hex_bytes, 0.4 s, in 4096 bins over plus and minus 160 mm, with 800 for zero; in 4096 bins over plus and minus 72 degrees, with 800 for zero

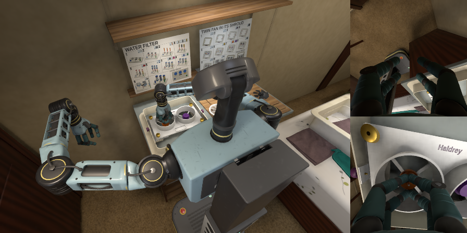R -107 750 699, 1 100 -1, 86 0 52, 0, tips 18 -6 128, 19 4 128, -19 6 128, -19 -5 128. L -453 650 493, 17 99 -1, 8 0 100, 32, tips 19 24 131, 19 -24 131, -19 -24 131, -19 24 131. Base. Camera 828, -4 72 70, 100 6 0

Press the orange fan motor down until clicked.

7FD7FF887800800800F2880078B83D8008BA86A8008BD86B80073886B7FC7FD7FD800800800B62800800800800800800800800800800800800800800800
